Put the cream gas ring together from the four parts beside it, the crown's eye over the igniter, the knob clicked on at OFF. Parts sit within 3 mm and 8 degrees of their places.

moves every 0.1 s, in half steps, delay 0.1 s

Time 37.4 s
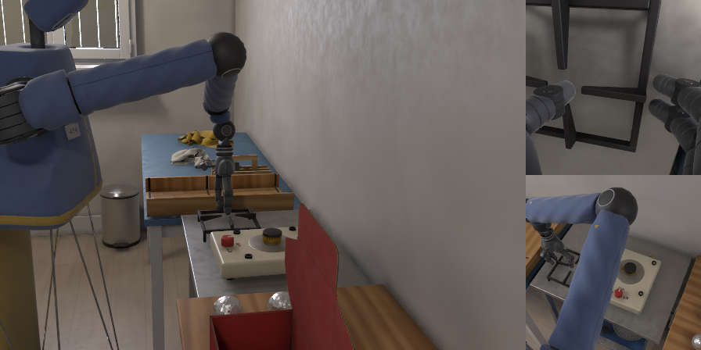C517 R470677734503598482479518596082t500447677i515552678m485552678e473539655

R498504500
hold
hold
hold
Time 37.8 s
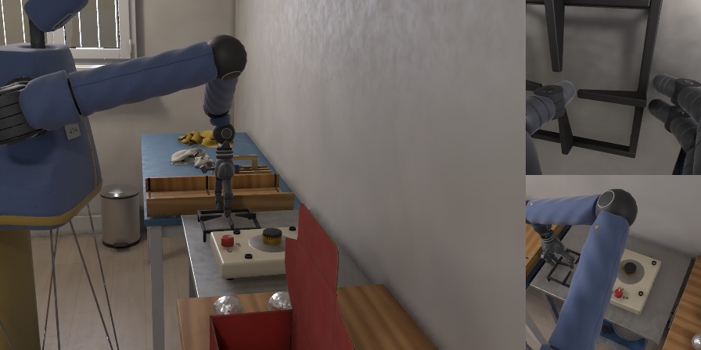C517 R470678734504598482479518596082t500447677i515552678m485552678e473540655

Rt500505500i500495500m500495500
hold
Rt500505500i500495500m500495500
Rt500505500i500495500m500495500
Rt500499500i500495500m500495500
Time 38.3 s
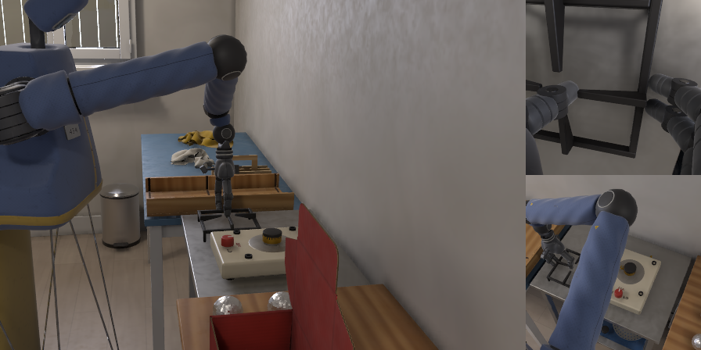C517 R470678734504598482479518596073t500450677i515546678m485546678e473540655

Rt500499500i500499500m500495500
Rt500515498i500490499m500490499
Rt500532493i500478496m500479496
Rt500543486i500469492m500469492
Rt500541487i500469492
Rt500542487i500467492m500467492
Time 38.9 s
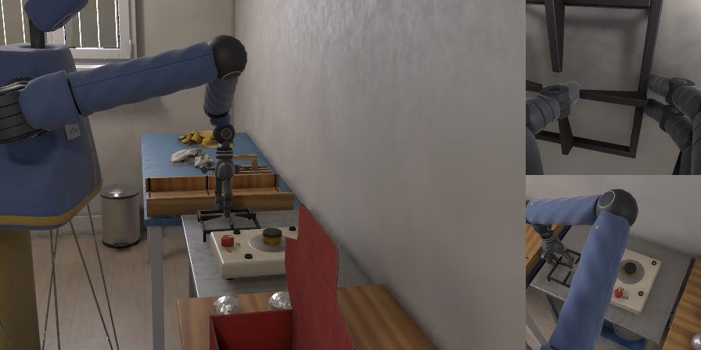C517 R470678734503598483479517596068t500454676i515544678m485544678e473540654

hold
hold
R498484500
R498470500
R502450496e492464494
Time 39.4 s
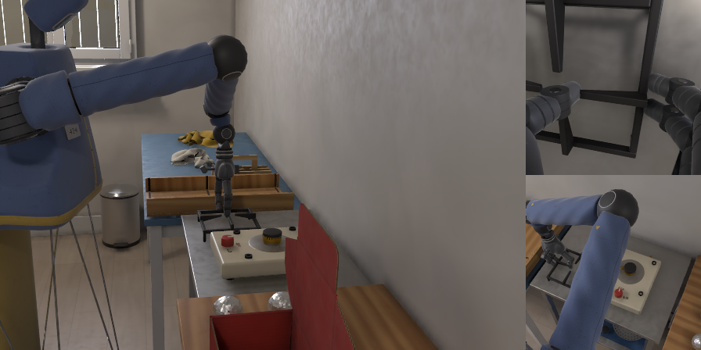C517 R470677734503599483479517596068t500454676i515545678m485545678e473539653

R504432490
R514412474
R523412458
R537420439
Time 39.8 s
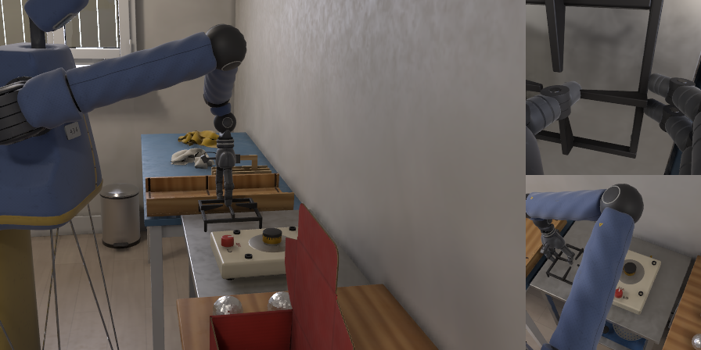C517 R472664731503599484479516596068t500454676i515545678m485545678e472528645

R545436425e487432444
R549454417496498500500e479422448
R551462415e485442444
R551474411e497470436
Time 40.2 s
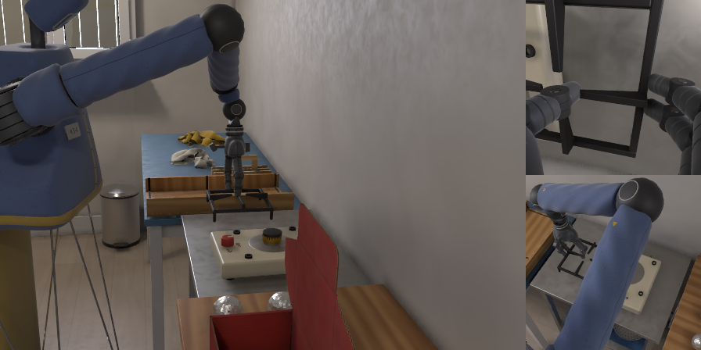C517 R482653715503599484478516596068t500454676i515545678m485545678e470515631

R555484409e501484432
R555494409e503492436
R553500411494498498500e503498440
R551504413e501498446
